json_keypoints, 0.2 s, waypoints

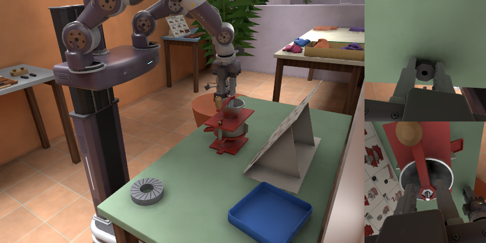R 498 81 257, 3 18 -98, -99 13 0, 32. L 378 372 19, 1 0 -100, -25 -97 0, 28. Base. Camera 804 -874 622, -43 79 -44, 89 46 -4
{"right": {"points": [494.9, 59.3, 374.6, 524.2, 77.2, 256.7, 472.6, 84.2, 256.5]}, "left": {"points": [377.7, 371.9, 138.7, 372.4, 348.2, 18.7, 384.4, 395.1, 18.7]}, "base": [0.0, 0.0, 0.000]}

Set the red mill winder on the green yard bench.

{"right": {"points": [495.3, 56.7, 344.5, 524.6, 73.1, 226.5, 473.0, 79.7, 226.0]}, "left": {"points": [377.9, 371.6, 136.1, 376.0, 361.6, 16.2, 380.9, 381.0, 16.1]}, "base": [0.4, -0.7, -0.001]}
